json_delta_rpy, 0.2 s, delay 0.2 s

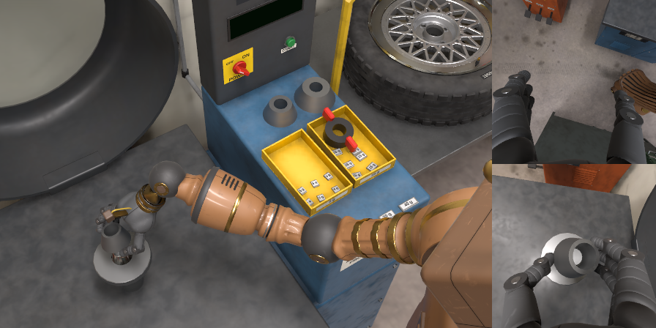R 773 -284 845, 53 28 -80, 71 -66 24, 60, tips 0 -39 145, 23 33 147, 0 40 147, -23 34 147. L 480 667 1177, 32 -18 -93, -52 -85 -1, 126, tips 0 76 145, 23 -74 147, 0 -74 147, -23 -74 147. Camera 315 272 2057, 15 -56 -82, -97 -24 -1

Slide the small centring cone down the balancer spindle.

{"right": {"position": {"x": -0.5, "y": 0.7, "z": -4.9}, "rotation": {"roll": -2.7, "pitch": -2.6, "yaw": 0.1}, "grip": 0.36}}
